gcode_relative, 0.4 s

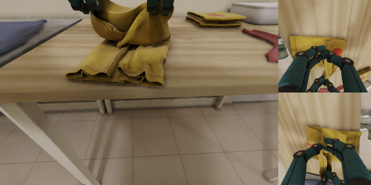R 433 -34 879, 31 -3 -95, -94 11 -31, 0, tips 0 -8 143, 12 8 145, -12 8 144. L 441 86 880, 31 -4 -95, 94 -10 31, 0, tips 0 1 140, 12 -6 145, -12 0 143. Base. Head 0 40. Camera 177 0 895, 76 0 -64, 0 -100 0

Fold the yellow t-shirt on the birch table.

T1 G91 G1 X-21.5 Y3.5 Z-20.6 A-0.4 B-3.7 C0.0 S0.0
T2 G91 G1 X-21.4 Y2.9 Z-21.2 A-0.6 B-3.3 C0.0 S0.0
